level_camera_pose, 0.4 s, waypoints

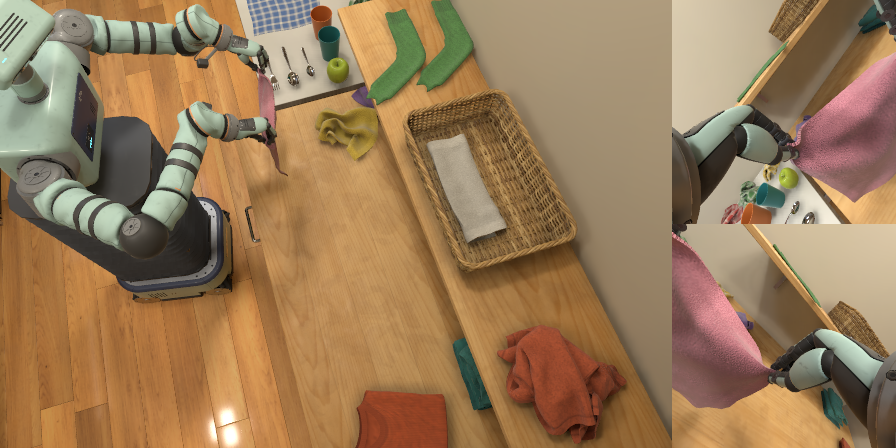R -211 1046 664, 23 97 6, 94 -24 24, 0, tips 14 30 105, 19 43 106, 4 40 105. L -237 1028 873, 25 97 0, -97 25 2, 0, tips 13 -32 106, 17 -43 106, 3 -39 106. Base. Camera 2130, -3 93 38, 100 4 0
R447761416523597506594476524000t500500500i500500500m500500500 L441757468525597500403525502000t500500500i500500500m500500500 B500500500

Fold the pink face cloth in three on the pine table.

R448762416523597506594476524000t501528487i496481491m500493496 L441757468524597500403524502000t502471486i499518491m501509494 B522457510
